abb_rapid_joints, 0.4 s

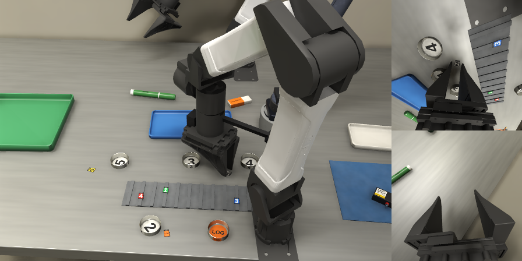R joints -20 -25 141 31 67 116, 366 -302 120, 60 20 -77, 66 -67 34, 75. L joints 57 -7 137 51 90 22, 138 152 12, -1 2 -100, 57 82 1, 21. Camera 205 731 617, 0 -76 -65, -100 0 0
T_ROB_R: MoveAbsJ [-20.2,-24.8,141.1,30.9,66.7,116.1], vmax, fine, tool0;
T_ROB_R: g_MoveTo 75.0;
T_ROB_L: MoveAbsJ [56.7,-7.4,137.3,51.3,90.2,22.1], vmax, fine, tool0;
T_ROB_L: g_MoveTo 20.9;

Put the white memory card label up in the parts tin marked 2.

T_ROB_L: MoveAbsJ [56.6,-9.6,138.7,50.1,90.2,22.1], vmax, fine, tool0;
